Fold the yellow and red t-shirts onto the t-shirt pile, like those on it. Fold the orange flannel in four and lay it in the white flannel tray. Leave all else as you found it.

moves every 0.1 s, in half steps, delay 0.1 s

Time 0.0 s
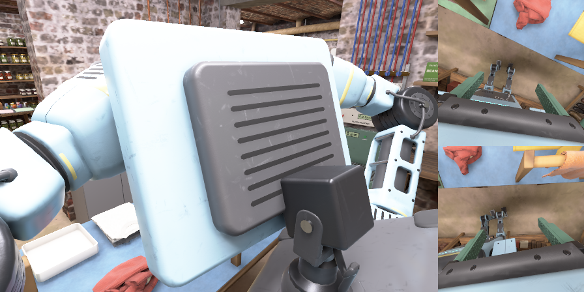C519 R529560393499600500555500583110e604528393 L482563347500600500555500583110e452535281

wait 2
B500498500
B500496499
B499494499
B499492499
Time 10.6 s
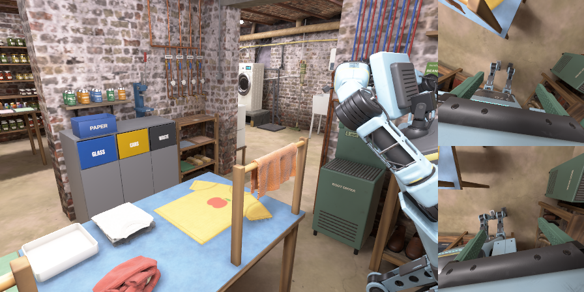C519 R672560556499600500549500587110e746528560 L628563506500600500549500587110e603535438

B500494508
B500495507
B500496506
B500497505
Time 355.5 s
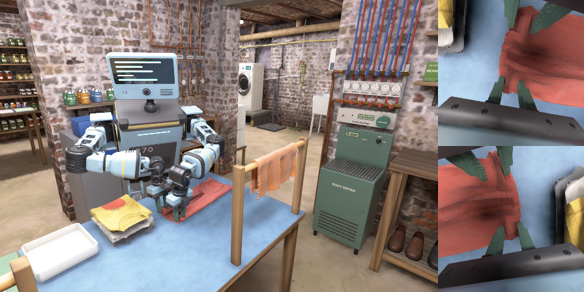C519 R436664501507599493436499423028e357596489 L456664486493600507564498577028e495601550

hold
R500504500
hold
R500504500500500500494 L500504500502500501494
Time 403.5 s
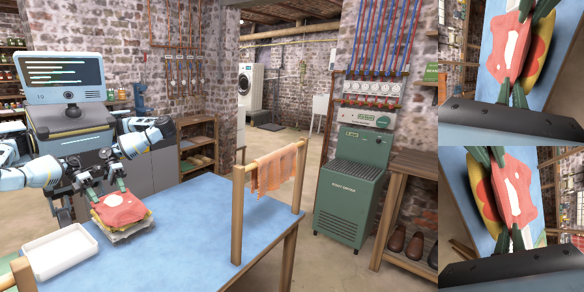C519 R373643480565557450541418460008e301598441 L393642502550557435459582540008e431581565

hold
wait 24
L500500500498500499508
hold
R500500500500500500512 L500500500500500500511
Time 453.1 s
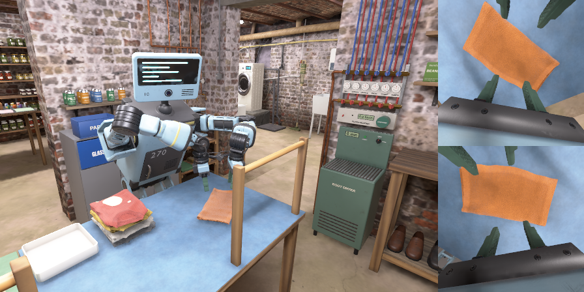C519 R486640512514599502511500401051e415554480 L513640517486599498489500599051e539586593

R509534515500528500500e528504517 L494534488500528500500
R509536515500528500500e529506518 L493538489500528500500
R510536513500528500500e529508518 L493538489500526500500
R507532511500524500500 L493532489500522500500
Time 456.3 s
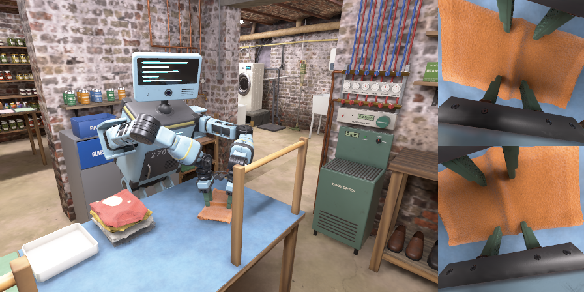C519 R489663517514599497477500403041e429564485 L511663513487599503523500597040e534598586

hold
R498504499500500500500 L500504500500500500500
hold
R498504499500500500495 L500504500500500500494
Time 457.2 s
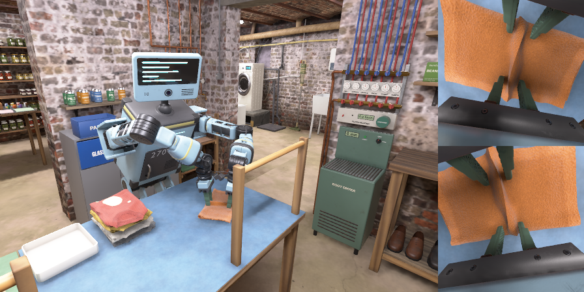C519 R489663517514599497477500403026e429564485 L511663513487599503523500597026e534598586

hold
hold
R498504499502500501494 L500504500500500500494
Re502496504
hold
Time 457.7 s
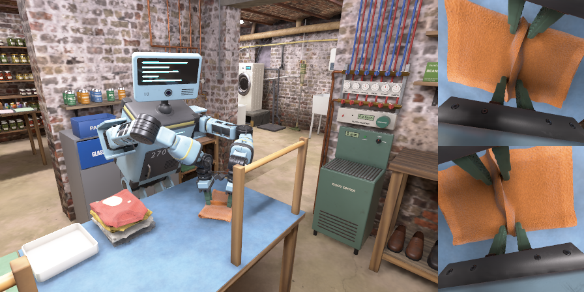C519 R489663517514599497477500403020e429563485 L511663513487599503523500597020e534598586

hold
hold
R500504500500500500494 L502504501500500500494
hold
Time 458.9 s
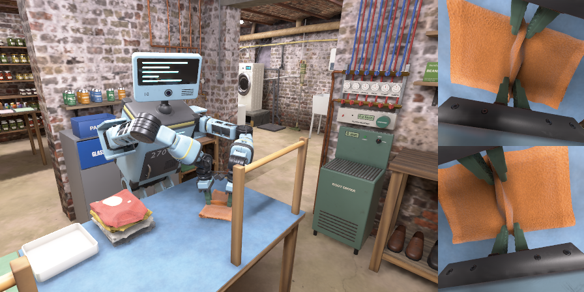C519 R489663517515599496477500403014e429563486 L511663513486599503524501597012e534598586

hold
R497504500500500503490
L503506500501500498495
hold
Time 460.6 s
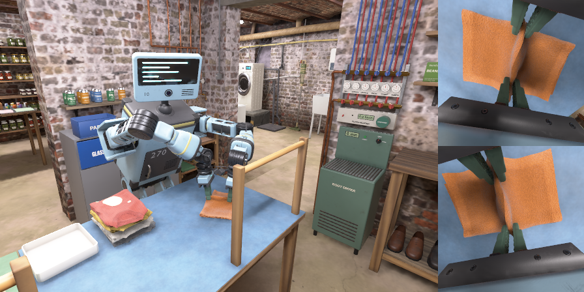C519 R489653517514599496476500403010e425556486 L511653513487599503524500597009e535591586

R500442500 L500442500
R500440500 L500440500
R500442500e480474502 L501440498
R500442500500498500500e481472505 L501442498500498500500
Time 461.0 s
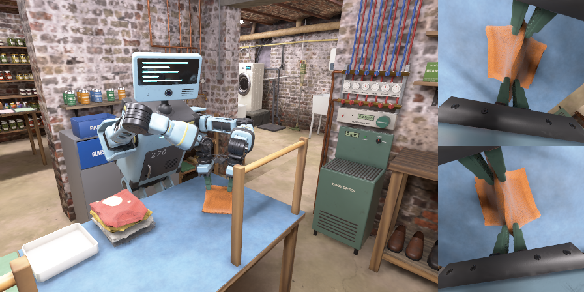C519 R489642517514599496476500403010e421552485 L511641513487599503524500597009e535587587

R500446500500494500500e482476504 L500446500500494500500
R500450497499488502500 L500448500499488502500
R498454493497482500500 L502454501497482500500e503472512
R499456489497476500500e481502485 L503456502496476499500e504470514
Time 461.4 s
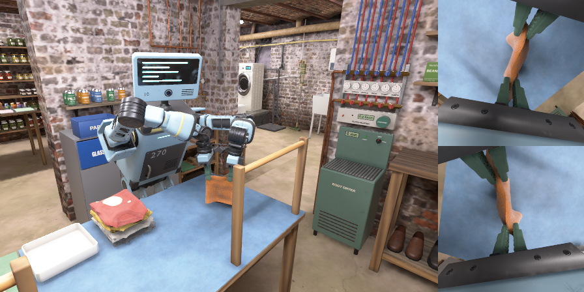C519 R489629516514599496481499402010e417547486 L511629513486599502519501598009e534581587

R500458484497472500500e483516476 L500456503496472499500e505474517
R501460480497472500500e493512487 L500458503496472502500e505478517
R500460477494474501500e483500489 L502458504496474502500
R500460477494474501500e483498492 L501460506497474500500
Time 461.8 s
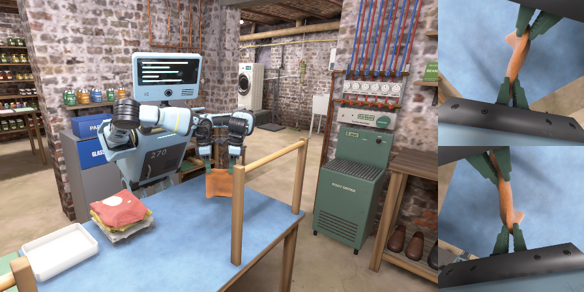C519 R489620513515599497501497400010e413548482 L512619513487599496499504600009e535575590

R500462477497472500500e485498493 L499462504496472499500
R500468477497474500500 L499468504496474499500
R503472480496474499500 L499470502496474499500
R504476482494472498500 L499476502496474499500
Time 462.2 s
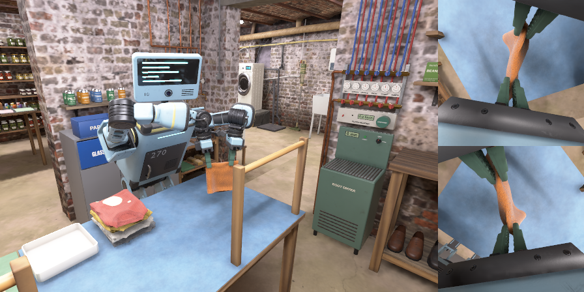C519 R489611508515599497521494402010e410548480 L511611514488599490480507598008e536570594

R506476482494472498500 L499476502497472498500
R506480482496474499500 L498478499497472498500
R506480482497474498500 L498480499496474499500
R508480481495474496500 L499480502496474499500
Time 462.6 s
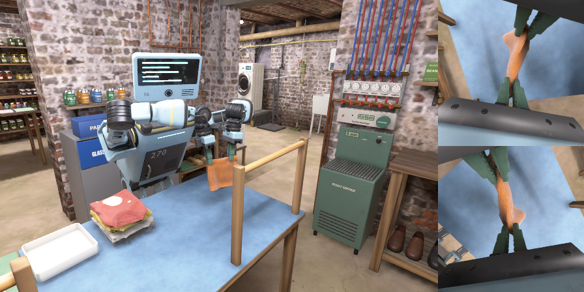C519 R490606503518598497543489410010e408549479 L511605514493599485458511590008e536566596

R509482482495474496500e497500498 L499480502495474496500e497476510
R509482482497474498500e498500499 L497482500495474496500
R509484482496474499500 L496484502497474498500
R511486480494474498500 L497488500496474499500
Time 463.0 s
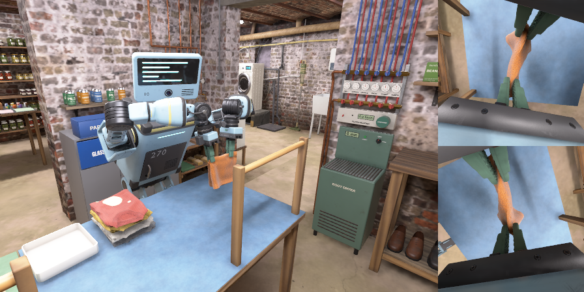C519 R492602500520598497557486419010e407550478 L510601515498598481443515581008e535563597

R510490485497478498500 L499488502496478499500
R507494491498484499500 L499492502498484499500
R504498495
L500500500500498500500
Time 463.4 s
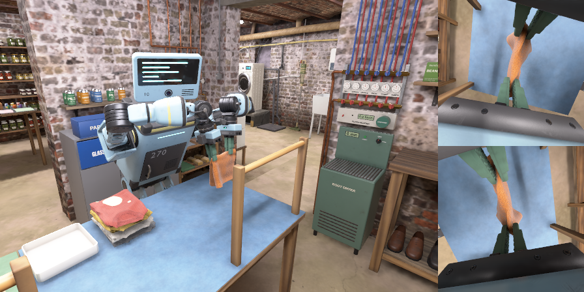C519 R494600497522598498570483430010e408551477 L510599515502598478431517570008e535561598

R498500499
hold
hold
hold
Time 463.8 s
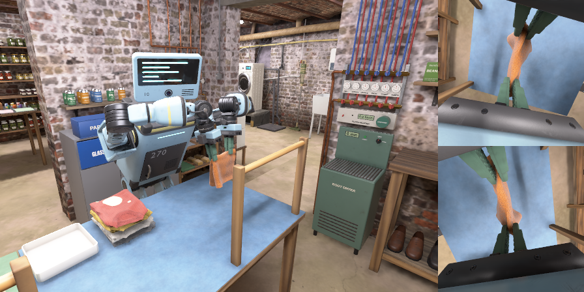C519 R494599496522598498570483431010e408551477 L510599515502598478430517570008e535560598

hold
hold
hold
hold
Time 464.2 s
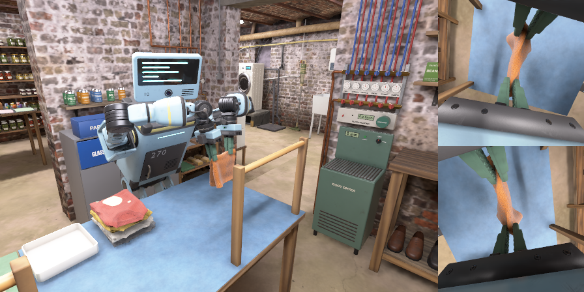C519 R494599496522598498570483430010e408551477 L510599515502598478430517570008e535561598

hold
hold
B500499500
B499497500
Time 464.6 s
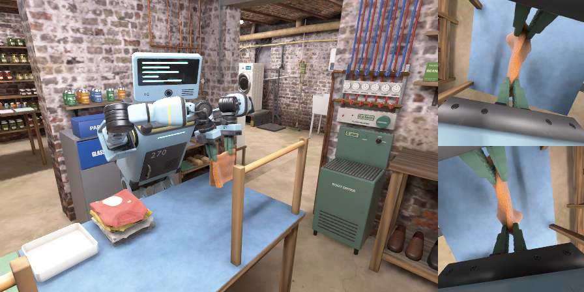C519 R494599496522598498570483430010e408551477 L510599515502598478430517570008e535561598

B498494500
B498492500
B498490500
B497488500
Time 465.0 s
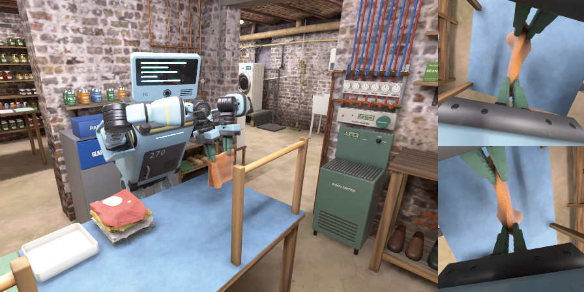C519 R492599495522598498570483430010e406551476 L508599514502598478430517570008e533561597

B496486500
B495483500
B495481500
B495480501
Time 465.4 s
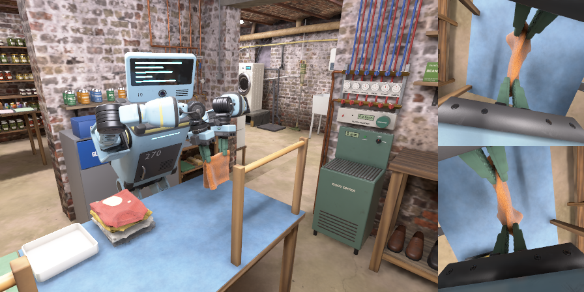C519 R487599492522598498570483430010e400551473 L502599511502598478430517570008e527561594

B494478501
B493476500
B493474500
B493472500
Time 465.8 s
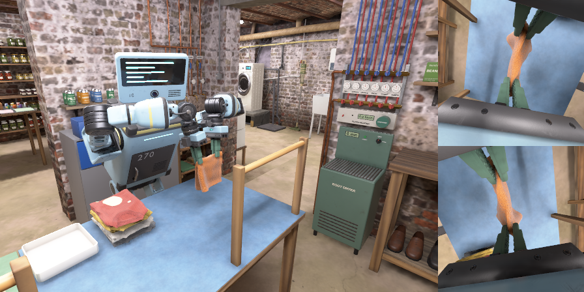C519 R478600487522598498570483431010e392551468 L494599506502598478430517570008e518561589

B493471500
B492470500
B491468501
B491467501
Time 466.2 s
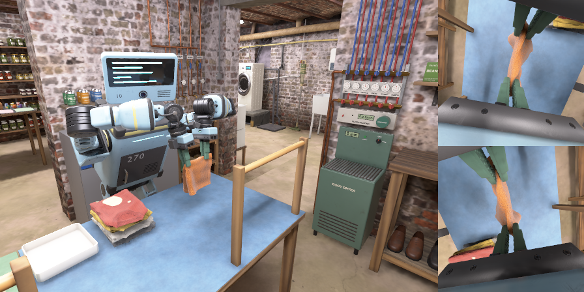C519 R465600479522598498570483431010e377551459 L481599498502598478430517570008e503561581

B491465500
B491464500
B490464500
B490463500
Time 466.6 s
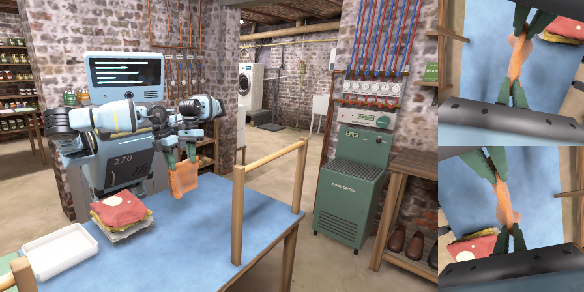C519 R451599471522598498570483431010e363551451 L467599490502598478430517569008e489561572

B490462500
L500498500 B490462501
B490461501
B489460500
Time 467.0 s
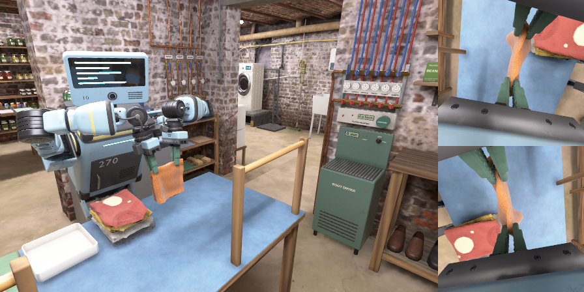C519 R436599463522598498570483431010e348551442 L452599482502598478430517569008e474560564

B489460500
B490461500
B490460501
B489461501
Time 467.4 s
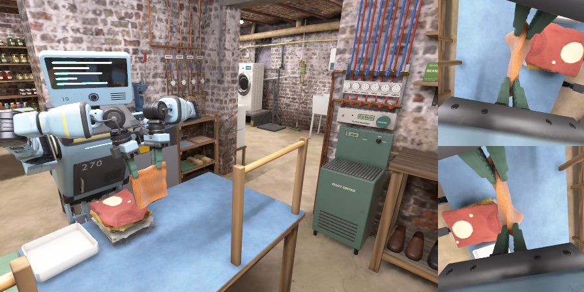C519 R422599455522598498570483431010e336551435 L438599474502598478430517569008e462560557

R500500500 B489461500
B490461500
B490462500
B490463500
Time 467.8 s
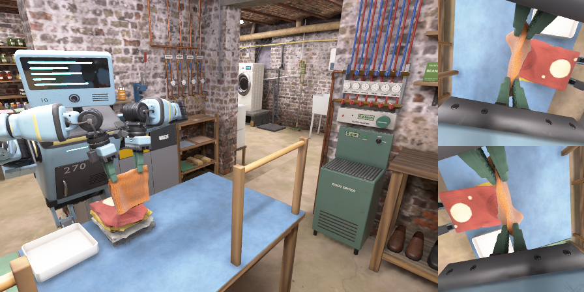C519 R405599445522598498570483431010e317551424 L420599464502598478430517569008e443560546

B490463500
B490464501
B491466501
B491466500
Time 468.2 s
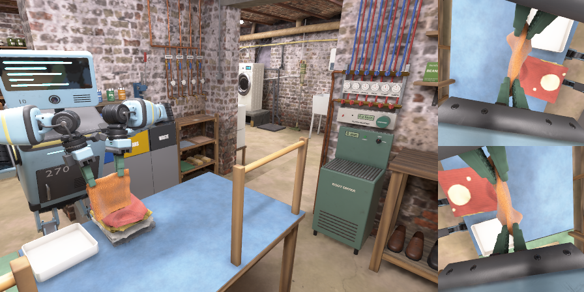C519 R392599438522598498570483431010e306551418 L408599456502598478430517569008e432560540

B492467500
L500500500 B492469500
B492471500
B492472501
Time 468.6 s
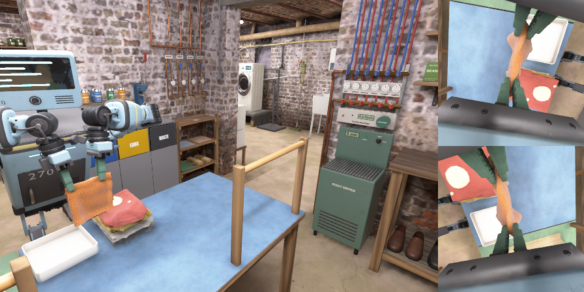C519 R379599430522598498570483431010e293551410 L395599448502598478430517569008e419560532

B493473501
B494476500
B494478500
B494479500
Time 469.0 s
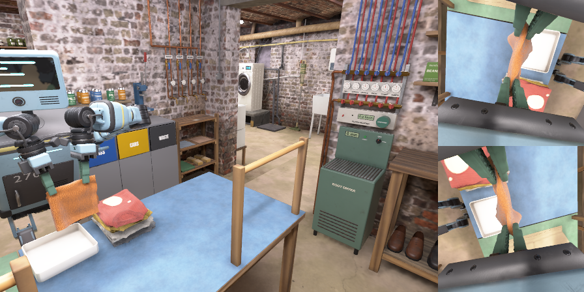C519 R368599423522598499570483431010e281551403 L383599442502598478430517569008e406560525

B495481500
B496483500
B496485500
B496487500
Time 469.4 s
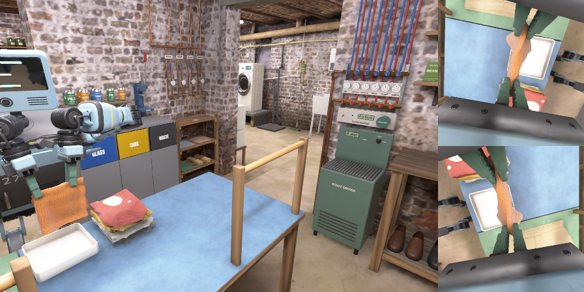C519 R361599419522598498570483431010e275551400 L376599438502598478430517569008e401560522

B497490500
B498492500
B499494500
B499496500
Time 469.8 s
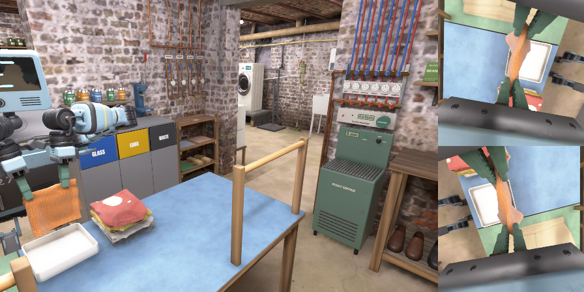C519 R357599417522598498570483431010e271551397 L372599436502598478430517569008e396560519

hold
hold
hold
hold
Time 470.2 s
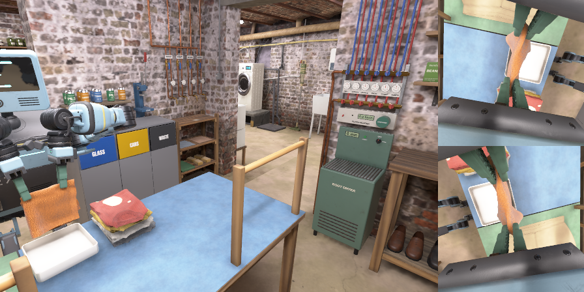C519 R356599417522598498570483431010e270551397 L371599435502598478430517569008e395560519

hold
hold
hold
R500500500
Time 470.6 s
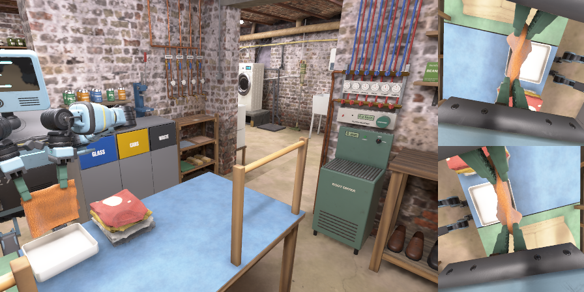C519 R356599416522598498570483431010e270551397 L371599435502598478430517569008e396560519

L500500500
hold
hold
hold
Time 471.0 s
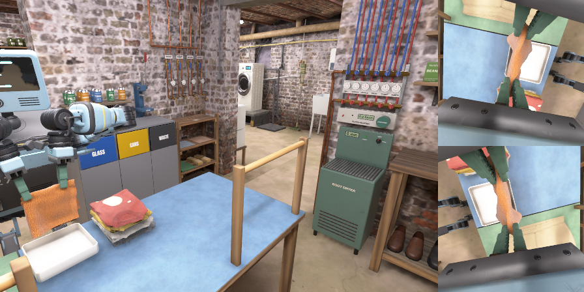C519 R356599416522598498570483431010e270551397 L371599435502598478430517569008e395560519

hold
hold
hold
hold
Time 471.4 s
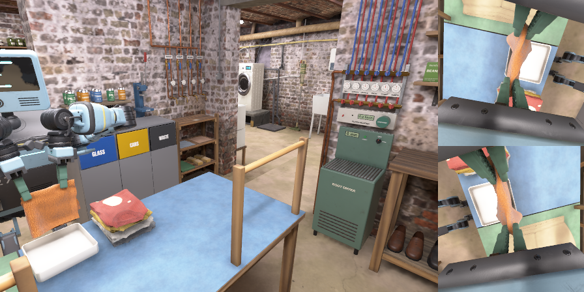C519 R356599417522598498570483431010e270551397 L371599435502598478430517569008e395560519

R508508493497500498500 L508508493497500498500
R514516486495498493500 L516516487495498493500
R523526477492498491500 L523528480492498491500
R530534472489498488500 L528534474489498488500
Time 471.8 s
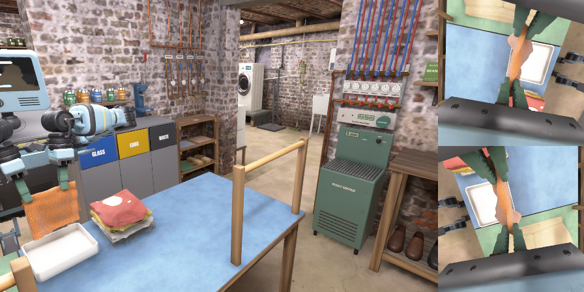C519 R358601415524597497570480432010e270552396 L373601434505597476430520568008e396561519

R532538472487498487500 L531538474487498487500
R530540472486498486500 L530540475486496486500
R524544476485498483500e499510494 L526544480487496484500
R521546481485498483500 L522546482487498484500
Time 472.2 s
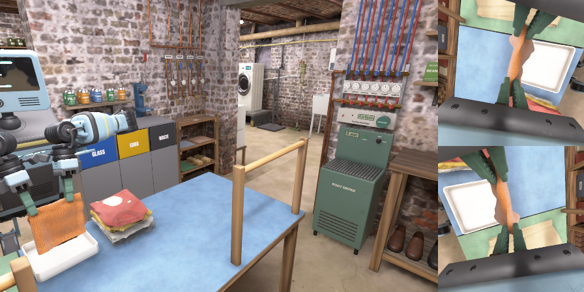C519 R365611408534593487569466436010e272557395 L380610427515593466431534564008e398567518

R516548482486498486500 L517548485487498484500e508516506
R514550486487500487500 L514550488487498487500e506514505
R512552489490500487500 L513552490489500488500
R507552491490500487500 L512552492490500487500
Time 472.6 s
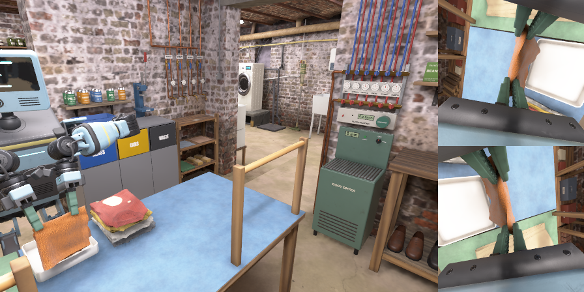C519 R368620405543588479565454440010e272559394 L383620424524588459434546560008e399569519

R501548496489500488500 L504548498490500487500
R492546507490500490500e502510497 L494546508490500490500
R479536519493500492500 L481536521493500492500
R468526528 L469526529
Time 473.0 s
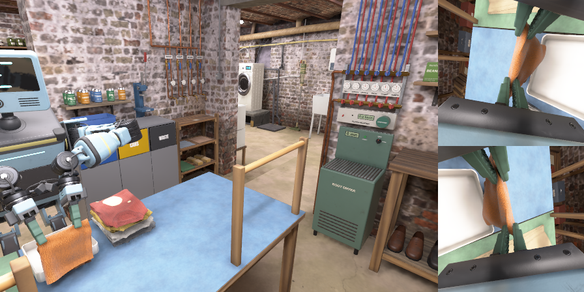C519 R368632405551581472560443444010e272564392 L383632424532582452439557556008e401576519

R462524531498500499500 L464526533498500499500
R462526531498500499500 L464524533498500499500
R462528531 L465526534e502504504
R465528531e500500500 L467528532
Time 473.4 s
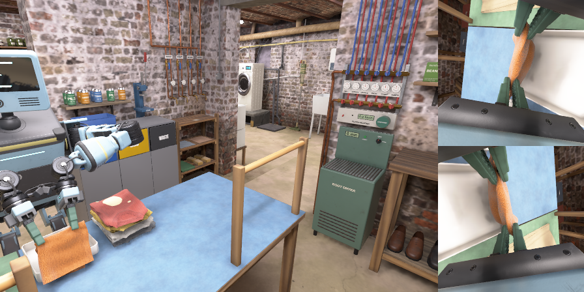C519 R361637411552580471560441445010e271565391 L376637431533580450440558555008e401578520

R464528533500500503500e503504500 L467530532
R465528531e504510498 L467530532502500501500
R464532530502502504500 L465532531503500502500
R466532530 L465532531505498504500
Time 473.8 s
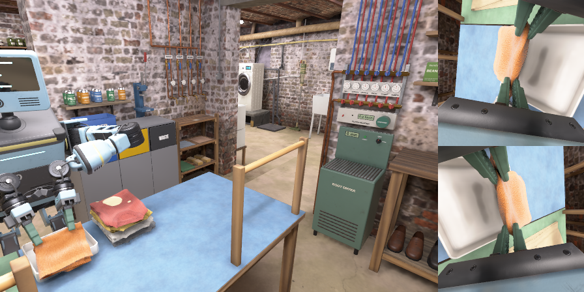C519 R354643419552581472560442445010e271566390 L369643438532581450440558555008e402580520

R466534530503500505500 L468536531506500505500
R468536528505500507500 L469536529506500505500
R469540526507500508500 L469538529507500508500
R470540525508500509500 L472540526507500508500
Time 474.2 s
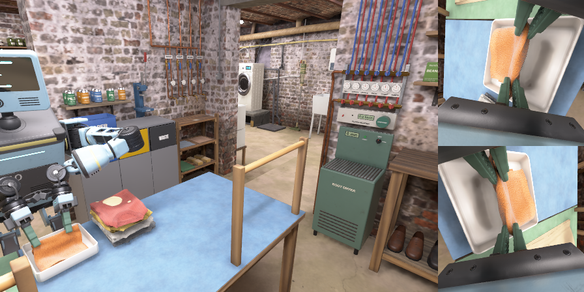C519 R346651425549583474562446443010e272571389 L362651444530584454438554557008e401584519

R477534520507500508500e509512502 L479536519507500508500
R486526512505500507500 L487526513506500505500e500510497
R493514505 L493514509e498500496
L498504503502500501500
